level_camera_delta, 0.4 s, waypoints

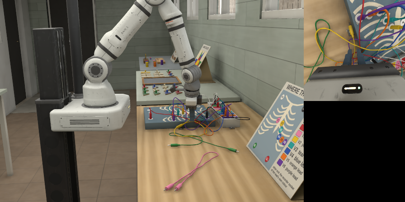R 176 452 1532, 4 97 25, 18 -25 95, 15. Base. Camera 1312, -1 23 97, 100 3 0

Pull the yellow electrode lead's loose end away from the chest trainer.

R503519505500499500500 B500500500
